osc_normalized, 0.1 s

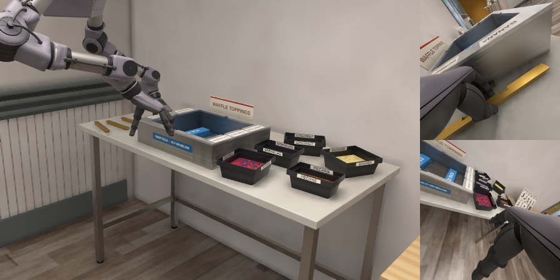R 270 -281 1014, 0 0 -100, 97 25 0, 96, tips 15 -12 123, 26 105 124, 5 106 125, -16 106 122, -40 102 103. L 267 425 816, -5 -7 -100, -77 64 0, 14, tips 15 -32 124, 22 -61 125, 5 -61 125, -12 -60 122, -30 -57 109. Base. Camera 355 -1599 1427, 7 95 -31, 100 -6 4

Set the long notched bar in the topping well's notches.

[0.000, 0.000, 0.000, 0.000, 0.000, 0.000, -1.00, 0.000, 0.000, 0.000, 0.000, 0.000, 0.000, 0.000, 0.000, 0.000, 0.000, 0.000, 0.000, 0.000, 0.000, 0.000, 0.005, 0.004, 0.044, 0.000, 0.000, 0.000, 1.00, 0.000, 0.000, 0.000, 0.000, 0.000, 0.000, 0.000, 0.000, 0.000, 0.000, 0.000, 0.000, 0.000, 0.000, 0.000, 0.000, 0.000, 0.000]
